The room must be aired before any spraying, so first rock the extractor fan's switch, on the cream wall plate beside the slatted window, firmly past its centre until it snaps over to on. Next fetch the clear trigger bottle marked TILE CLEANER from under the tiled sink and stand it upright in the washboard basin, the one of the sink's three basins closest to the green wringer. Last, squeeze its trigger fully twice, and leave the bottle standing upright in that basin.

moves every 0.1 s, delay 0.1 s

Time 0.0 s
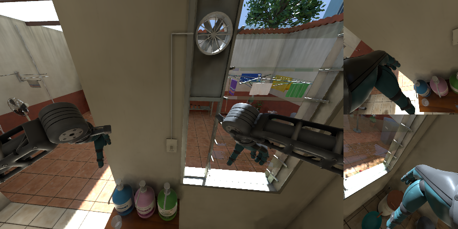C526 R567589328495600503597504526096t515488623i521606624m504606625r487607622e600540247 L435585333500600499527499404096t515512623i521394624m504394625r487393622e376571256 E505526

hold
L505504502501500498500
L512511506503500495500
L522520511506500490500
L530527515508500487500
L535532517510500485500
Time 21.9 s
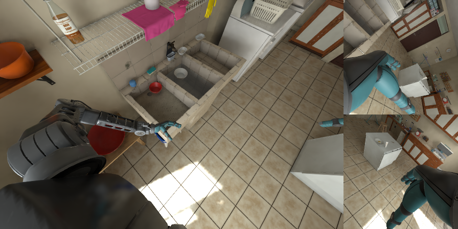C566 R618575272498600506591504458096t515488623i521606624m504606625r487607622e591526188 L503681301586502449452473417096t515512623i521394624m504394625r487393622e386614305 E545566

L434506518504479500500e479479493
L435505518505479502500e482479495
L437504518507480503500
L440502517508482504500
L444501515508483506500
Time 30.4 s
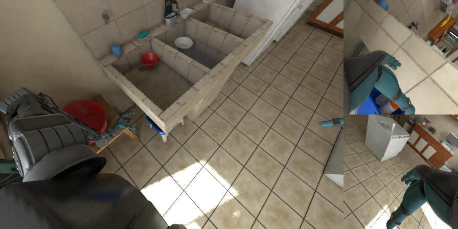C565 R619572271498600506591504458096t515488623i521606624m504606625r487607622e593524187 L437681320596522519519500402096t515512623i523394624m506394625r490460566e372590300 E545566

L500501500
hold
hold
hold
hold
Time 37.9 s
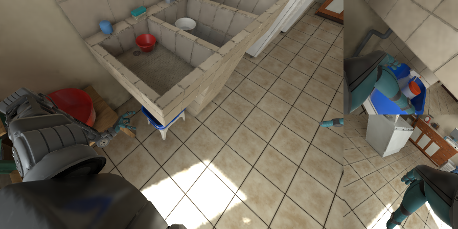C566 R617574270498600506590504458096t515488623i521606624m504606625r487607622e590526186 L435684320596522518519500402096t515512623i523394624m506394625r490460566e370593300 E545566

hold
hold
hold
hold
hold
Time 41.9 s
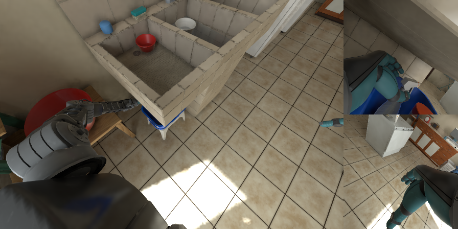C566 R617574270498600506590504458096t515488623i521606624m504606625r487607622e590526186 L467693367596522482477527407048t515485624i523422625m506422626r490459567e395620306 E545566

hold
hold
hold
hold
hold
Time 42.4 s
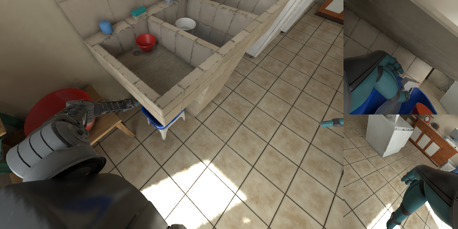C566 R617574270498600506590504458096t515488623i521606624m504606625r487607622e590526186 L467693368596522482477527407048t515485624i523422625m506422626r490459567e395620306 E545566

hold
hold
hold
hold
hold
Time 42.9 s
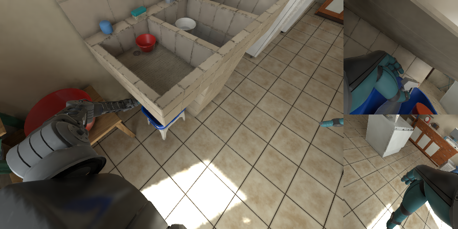C566 R617574270498600506590504458096t515488623i521606624m504606625r487607622e590526186 L467693368596522482477527407048t515485624i523422625m506422626r490459567e395620306 E545566

hold
hold
hold
hold
hold
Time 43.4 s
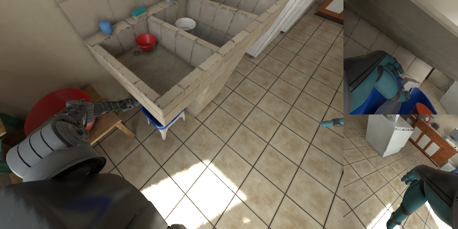C566 R617574270498600506590504458096t515488623i521606624m504606625r487607622e590526186 L467693368596522482477527407048t515485624i523422625m506422626r490459567e395620306 E545566

hold
hold
hold
hold
hold
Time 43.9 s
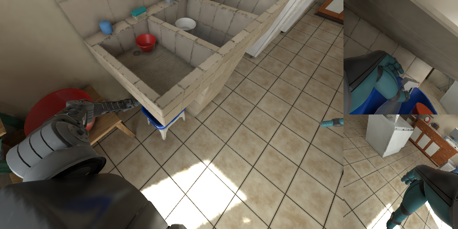C566 R617574270498600506590504458096t515488623i521606624m504606625r487607622e590526186 L467693368596522482477527407048t515485624i523422625m506422626r490459567e395620306 E545566

hold
hold
hold
hold
hold
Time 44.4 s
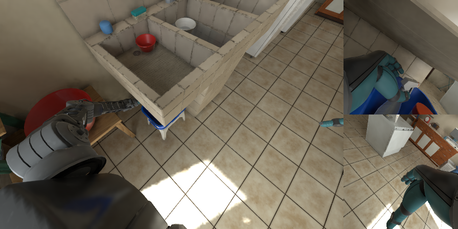C566 R617574270498600506590504458096t515488623i521606624m504606625r487607622e590526186 L467693368596522482477527407048t515485624i523422625m506422626r490459567e395620306 E545566

hold
hold
hold
hold
hold
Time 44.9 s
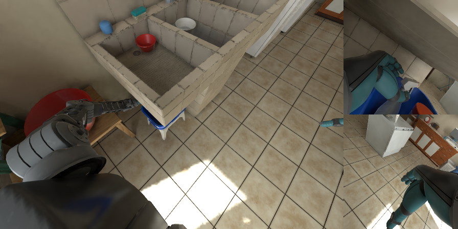C566 R617574270498600506590504458096t515488623i521606624m504606625r487607622e590526186 L467693368596522482477527407048t515485624i523422625m506422626r490459567e395620306 E545566

hold
hold
hold
hold
hold
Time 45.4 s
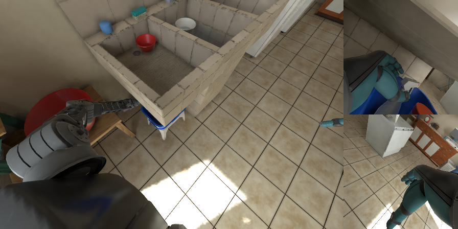C566 R617574270498600506590504458096t515488623i521606624m504606625r487607622e590526186 L467693368596522482477527407048t515485624i523422625m506422626r490459567e395620306 E545566

hold
hold
hold
hold
hold
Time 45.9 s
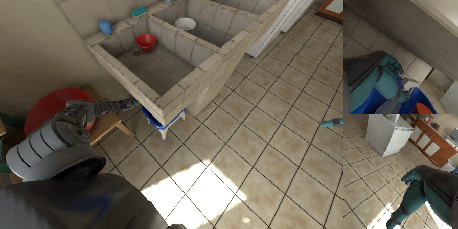C566 R617574270498600506590504458096t515488623i521606624m504606625r487607622e590526186 L467693368596522482477527407048t515485624i523422625m506422626r490459567e395620306 E545566

hold
hold
hold
hold
hold
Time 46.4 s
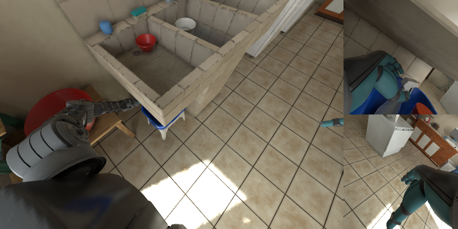C566 R617574270498600506590504458096t515488623i521606624m504606625r487607622e590526186 L467693368596522482477527407048t515485624i523422625m506422626r490459567e395620306 E545566

hold
hold
hold
hold
hold
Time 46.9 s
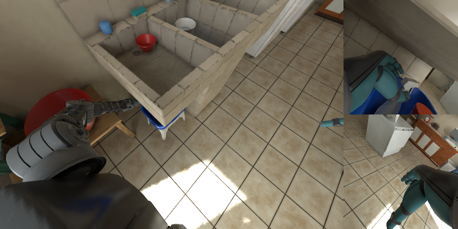C566 R617574270498600506590504458096t515488623i521606624m504606625r487607622e590526186 L467693368596522482477527407048t515485624i523422625m506422626r490459567e395620306 E545566

hold
hold
hold
hold
hold
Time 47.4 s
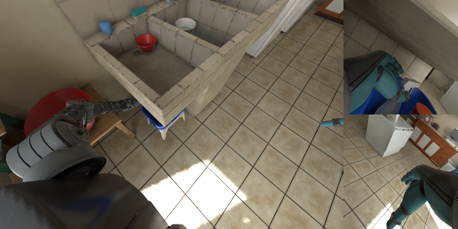C566 R617574270498600506590504458096t515488623i521606624m504606625r487607622e590526186 L467693368596522482477527407048t515485624i523422625m506422626r490459567e395620306 E545566

hold
hold
hold
hold
hold
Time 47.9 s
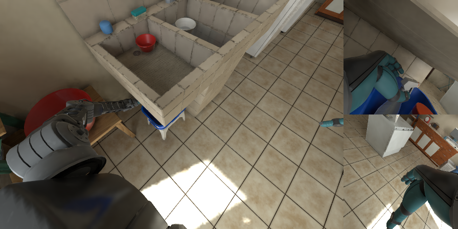C566 R617574270498600506590504458096t515488623i521606624m504606625r487607622e590526186 L467693368596522482477527407048t515485624i523422625m506422626r490459567e395620306 E545566

hold
hold
hold
hold
hold
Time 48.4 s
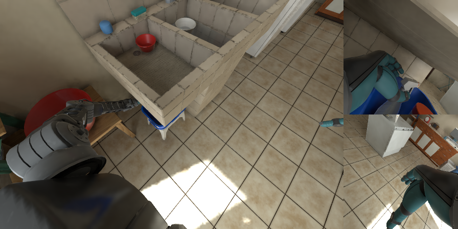C566 R617574270498600506590504458096t515488623i521606624m504606625r487607622e590526186 L467693368596522482477527407048t515485624i523422625m506422626r490459567e395620306 E545566

hold
hold
hold
hold
L508503505498498501500t500499501i500501501m500501500
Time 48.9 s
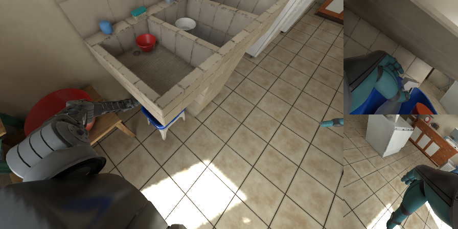C566 R617574270498600506590504458096t515488623i521606624m504606625r487607622e590526186 L467693368596522482477527407048t515485624i523422625m506422626r490459567e395620306 E545566

L516506509495496502500
L523508513493495502500t500499500i500501500
L524509514493496502500
L526510513492496503500
L527509509492496503500
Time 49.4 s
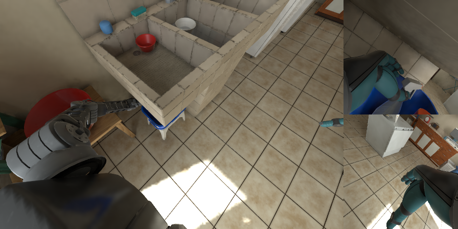C566 R617574270498600506590504457096t515488623i521606624m504606625r487607622e590526186 L475696372596523486481519404046t515484624i523423625m506423626r490459567e399623307 E545566

L526508503492498502500
L524506499492499502500
L519504498494500502500
L514503497495500501500
L508502498
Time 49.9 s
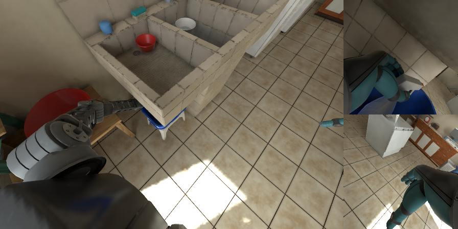C566 R617574270498600506590504458096t515488623i521606624m504606625r487607622e590526186 L488699374596525485484504401046t515484624i523423625m506423626r490459567e405624309 E545566

hold
hold
Lt500495500i500505500m500505500
hold
Li500505500m500505500
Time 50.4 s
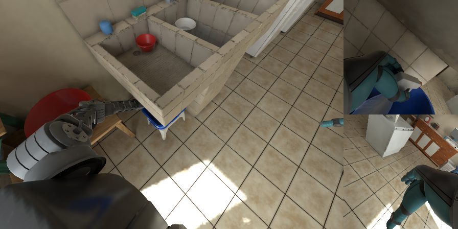C566 R617574270498600506590504458096t515488623i521606624m504606625r487607622e590526186 L489700373596524485484503401041t515482624i523426625m506425626r490459567e405625309 E545566

Lt500496500i500505500m500505500
Lt500496500i500505500m500505500
Lt500496500i500505500m500505500
Lt500496500i500505500m500505500
Lt500496500i500505500m500505500
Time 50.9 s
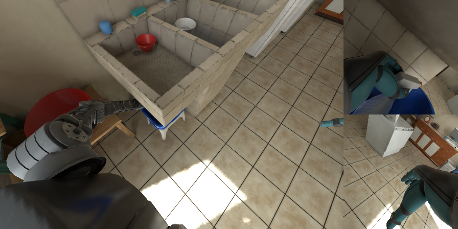C566 R617574270498600506590504458096t515488623i521606624m504606625r487607622e590526186 L489700373596524485484503401027t515476624i523434625m506433626r490459567e405625309 E545566

Lt500496500i500505500m500506500
Lt500501500i500505500m500506500
Li501500500m500503500
Lt501484496i499506498m500506497r500500498
L500500500t503469490i498512496m500511494r500500497
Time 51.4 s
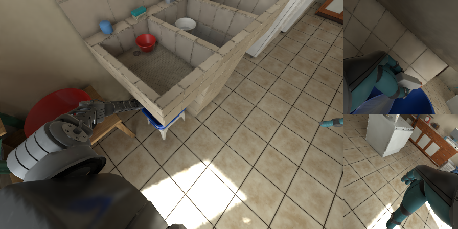C566 R617574270498600506590504458096t515488623i521606624m504606625r487607622e590526186 L489700373596524485484503401022t515476625i524438626m506439626r490459567e405625309 E545566

Lt504461483i497518493m499516491
Lt504463484i497518492m499517491r500500497
Lt504463484i497520492m499518491r500500497
hold
Lr500500497
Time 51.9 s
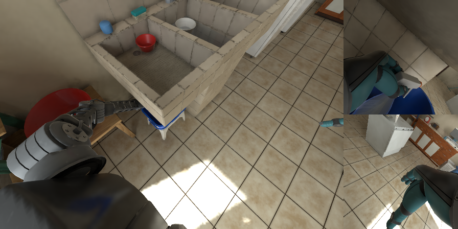C566 R617574270498600506590504458096t515488623i521606624m504606625r487607622e590526186 L489700373596524485484503401018t516472624i523439625m508439625r490459562e405625309 E545566

hold
Lm497518491r500500497
hold
Li497519492r499499498
L500499501
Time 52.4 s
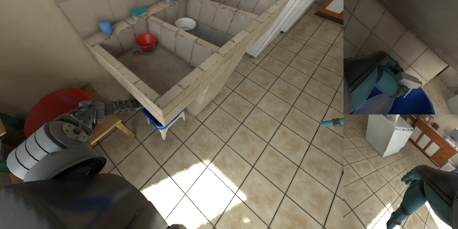C566 R617574270498600506590504458096t515488623i521606624m504606625r487607622e590526186 L489700373596524485484503401018t516472624i524439625m508439625r490459558e405625309 E545566

hold
Lr500499499
hold
hold
hold
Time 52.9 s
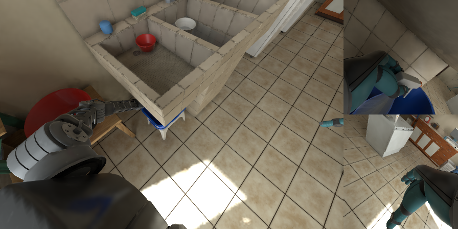C566 R617574270498600506590504458096t515488623i521606624m504606625r487607622e590526186 L489700373596524485484502401018t516472624i524439625m508439625r490458556e405625309 E545566

hold
hold
hold
hold
hold
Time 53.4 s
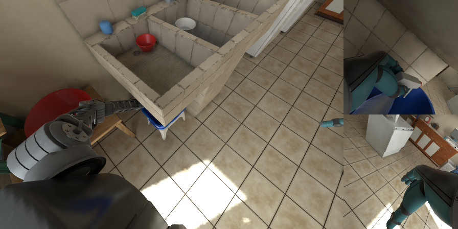C566 R617574270498600506590504458096t515488623i521606624m504606625r487607622e590526186 L489700373596524485484503401018t516472624i524439625m508439625r490458556e405625309 E545566

hold
hold
hold
hold
Lt505462483i497518493m497519490r500499500
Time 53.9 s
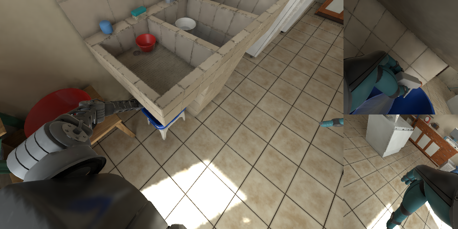C566 R617574270498600506590504458096t515488623i521606624m504606625r487607622e590526186 L489700373596524485484503401018t516472624i524439625m508439625r490458556e405625309 E545566

hold
hold
hold
L495497498502497500500
L489495495505493499500m494520489
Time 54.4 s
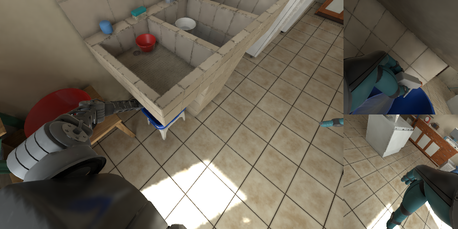C566 R617574270498600506590504458096t515488623i521606624m504606625r487607622e590526186 L489700373596524485484503401018t516472624i524439625m511440625r490457556e405625309 E545566

L481493491508489498500
L476491488509487497500e476504476
L475490487508485497500t506462482m497519490e476504473
L476489488507483497500e478505471
L480489489503482496500m498517492e480506468
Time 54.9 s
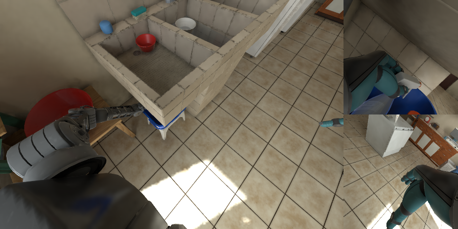C566 R617575270498600506590504458096t515488623i521606624m504606625r487607622e590526186 L479696369597522509506515401017t516472624i523439625m506440625r490457556e393626296 E545566

L483488490498482495500e482506467
L486488490495483496500
L488488489493483498500
L489489488492484499500
L490489487491484500500
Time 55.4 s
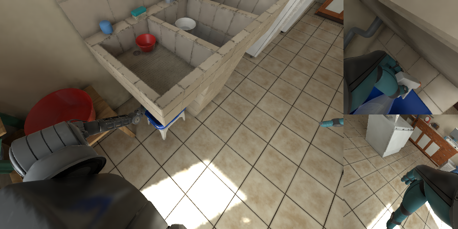C566 R617574270498600506590504458096t515488623i521606624m504606625r487607622e590526186 L471691366592519535533510406017t516472624i523438626m505440625r490457556e386628281 E545566

L487489484492487501500
L484489481495490503500
R500500501 L479491481503498503500
L478493483510504502500
L482495485515509501500
